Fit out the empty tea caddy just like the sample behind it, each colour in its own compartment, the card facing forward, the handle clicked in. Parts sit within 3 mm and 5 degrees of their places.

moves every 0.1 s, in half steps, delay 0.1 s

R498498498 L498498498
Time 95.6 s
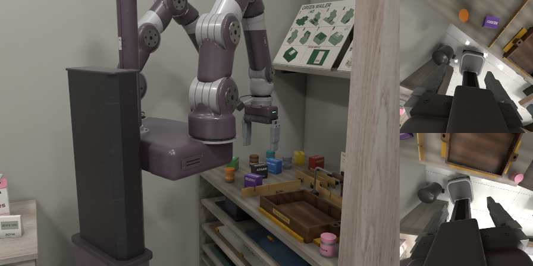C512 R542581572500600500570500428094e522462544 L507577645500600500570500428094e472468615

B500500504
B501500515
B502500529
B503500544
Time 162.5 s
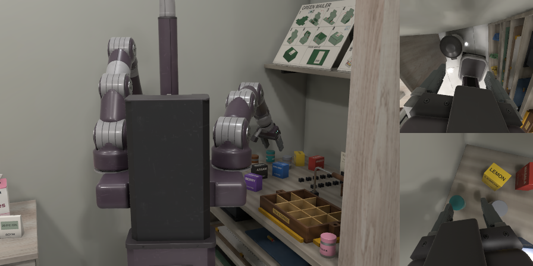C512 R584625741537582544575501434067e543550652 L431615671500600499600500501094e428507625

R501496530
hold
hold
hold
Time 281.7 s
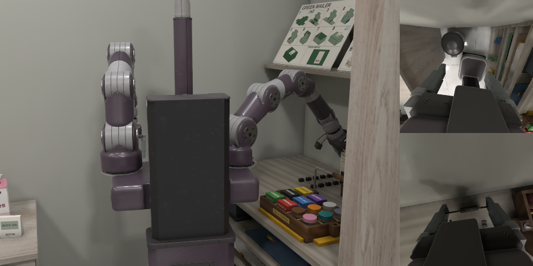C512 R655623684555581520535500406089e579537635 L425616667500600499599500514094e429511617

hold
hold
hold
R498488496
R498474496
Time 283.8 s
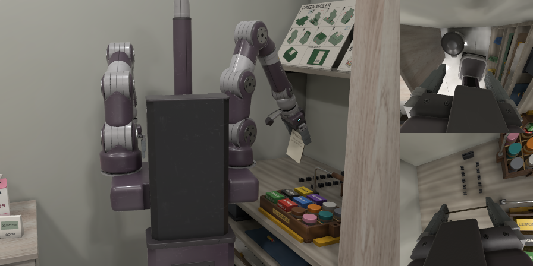C512 R593594654540584537539521410089e536494599 L425616667500600499599500514094e429511617

R525516371485506485500
R532516365481508484500
R536514362477510484500e484508481
R534512361475510486500
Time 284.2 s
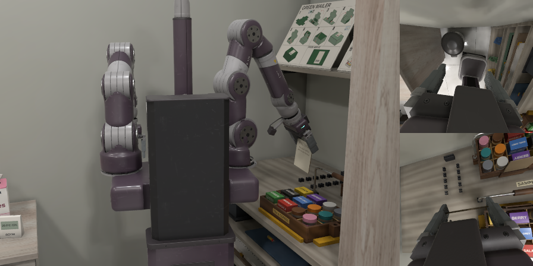C512 R596597630549582529538510408089e530494592 L425616667500600499599500514094e429511617

R533512369479508492500
R530514381484506497500
R527516391492506501500
R522520404502502502500
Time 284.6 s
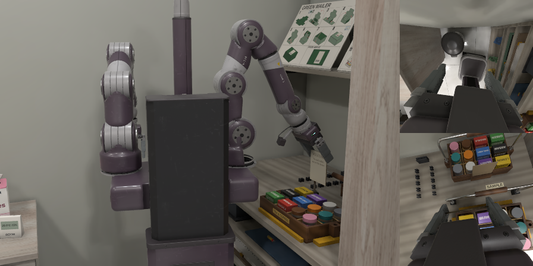C512 R602600605555582516534495406089e534494591 L425616667500600499599500514094e429511618

R517526420510498501500e553514467
R509532447508498501500
R504530474504500502500
R499518492502502500500
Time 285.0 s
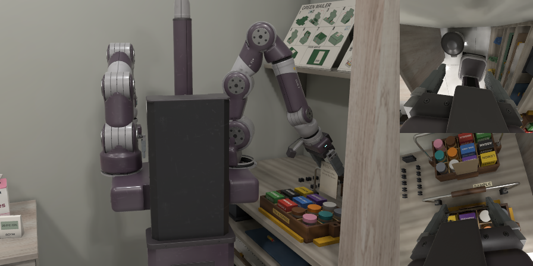C512 R606606589554582519535499406089e544497585 L425616667500600499599500514094e429511617

hold
hold
hold
R502500502492500497500
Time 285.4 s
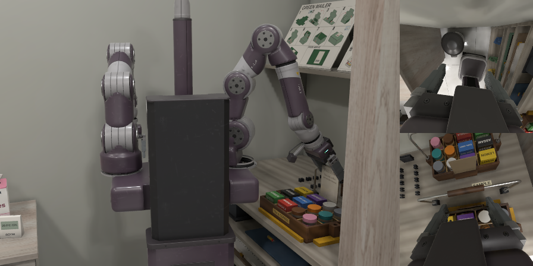C512 R606608588554581520534500406089e547498583 L425616667500600499599500514094e429511617

R504504504486498495500e483512516 Le500498500
R503508506
R498512502496500498500
R498508498
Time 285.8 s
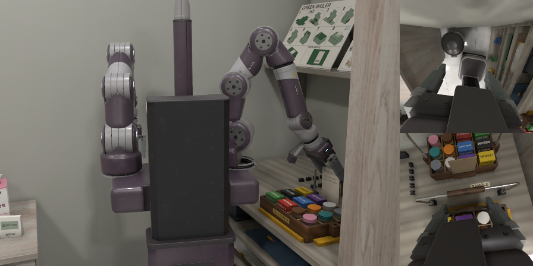C512 R607609588556582515535494406089e545500585 L425616667500600499599500514094e429511617

R496504496
R496502496
R496506498
R496506502
